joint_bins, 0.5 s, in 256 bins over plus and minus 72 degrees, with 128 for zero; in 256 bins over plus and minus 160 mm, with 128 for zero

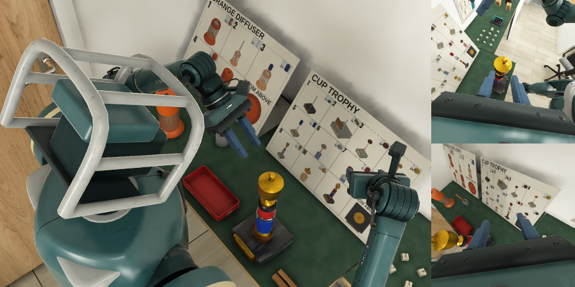R joints 47 26 -25 100 -117 84 -14, 559 -107 1115, 42 60 -68, 82 -58 0, 59. L joints 42 44 -28 132 -96 82 -8, 377 84 1132, 20 -69 -69, -96 -27 -1, 34. Torso joints 480. Base. Camera -41 -436 2021, 32 51 -80, 84 -54 0

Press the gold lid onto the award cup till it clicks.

128 128 128 128 128 128 128 136 127 133 134 129 135 129 126 80 128 128 128 128
